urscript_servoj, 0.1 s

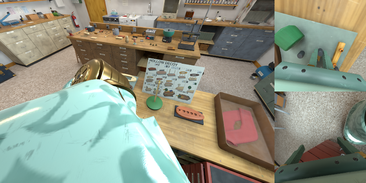R joints -39 0 8 104 19 -100 36, 16 -340 734, -37 -26 -89, 9 94 -31, 110. L joints -50 20 49 112 78 -99 -39, 50 540 876, 0 0 -100, -61 -79 0, 17. Torso joints 449. Base. Head 69 48. Camera 61 73 1484, 24 62 -75, 93 -36 0
servoj([-0.6740, -0.0021, 0.1436, 1.8163, 0.3236, -1.7535, 0.6345]) # right
rq_move(0) # right
servoj([-0.8746, 0.3577, 0.8470, 1.9503, 1.3647, -1.7277, -0.6801]) # left
rq_move(215) # left
set_torso([0.449])
set_base([0.000, 0.000, 0.0000])
set_head([1.2070, 0.8455])

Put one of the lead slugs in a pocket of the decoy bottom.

servoj([-0.6757, -0.0029, 0.1450, 1.8215, 0.3255, -1.7569, 0.6338]) # right
servoj([-0.9002, 0.3649, 0.8761, 2.0021, 1.4109, -1.7732, -0.6345]) # left
rq_move(255) # left
set_torso([0.448])
set_base([0.000, 0.000, -0.0004])
